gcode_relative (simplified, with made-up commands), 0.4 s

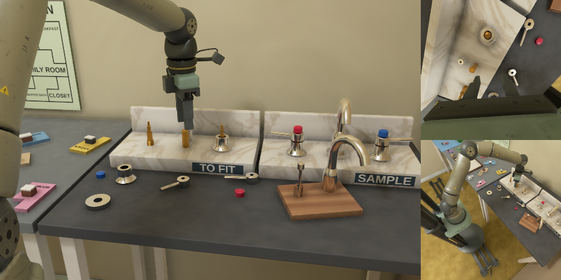R 617 -90 131, 0 0 -100, -85 -53 0, 48. Base. Camera -247 -346 460, 90 20 -39, 21 -98 -3

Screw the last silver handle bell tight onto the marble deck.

G91 G1 X-23.1 Y37.2 Z-7.8 A0.3 B0.2 C15.5 S48.1
